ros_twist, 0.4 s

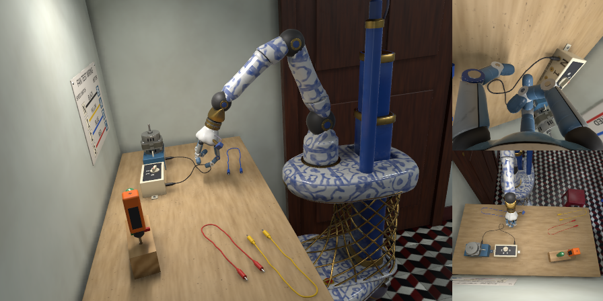R 564 33 92, 45 0 -89, 88 -17 44, 20, tips 0 -33 141, -18 -10 95, 1 0 140. Base. Camera 600 1304 664, -11 -92 -39, -98 16 -10

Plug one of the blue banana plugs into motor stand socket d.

twist: {linear: {x: -0.050, y: -0.022, z: 0.000}, angular: {x: 0.64, y: 0.11, z: -1.07}}
gripper: {position: 0.021}
thumb: {thumb_x: 0.000, thumb_y: 0.000, thumb_z: 0.000}
index: {index_x: 0.000, index_y: 0.000, index_z: 0.000}
middle: {middle_x: 0.000, middle_y: 0.000, middle_z: 0.000}
cmd_vel: {linear: {x: 0.000, y: 0.000}, angular: {z: 0.000}}
